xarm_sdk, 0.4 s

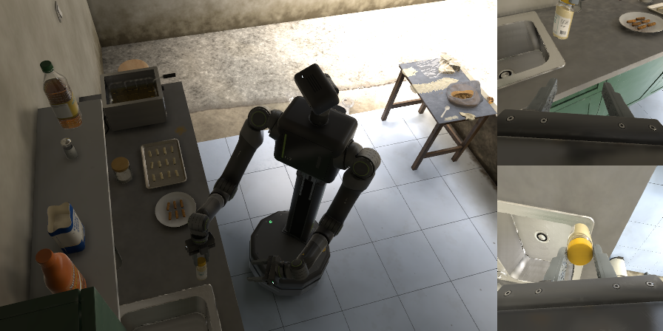R 658 -184 179, 29 18 -94, -83 53 -15, 38. L 566 7 117, 30 -84 -45, -95 -29 -10, 68. Camera 1189 291 1779, -53 -28 -80, -50 87 3
right.set_servo_cartesian([658.5, -184.2, 179.1, -170.8, 17.4, -119.9])
right.set_gripper_position(293)
left.set_servo_cartesian([565.8, 7.3, 117.3, -167.5, -62.5, -84.2])
left.set_gripper_position(526)

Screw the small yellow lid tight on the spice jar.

right.set_servo_cartesian([688.7, -252.6, 151.0, -178.8, 3.0, -126.0])
right.set_gripper_position(3)
left.set_servo_cartesian([542.0, 22.6, 122.6, -180.2, -57.4, -70.2])
